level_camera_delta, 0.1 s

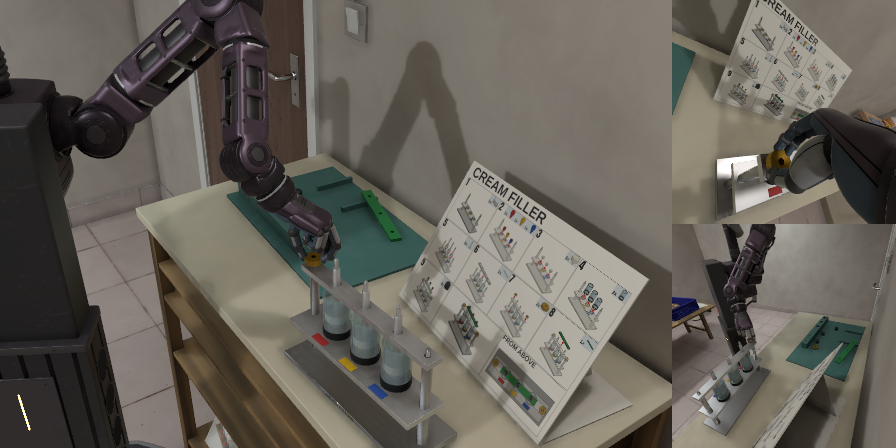R -43 658 987, 0 100 0, 100 0 -9, 20, tips 13 23 104, 20 54 105, 5 57 104, -9 36 47, -18 35 43. Base. Camera 862, 0 52 85, 100 1 0

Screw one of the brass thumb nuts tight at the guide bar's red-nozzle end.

R501501499500561500485t502525490i498490497m500488495r500500500l500500500 B500500500
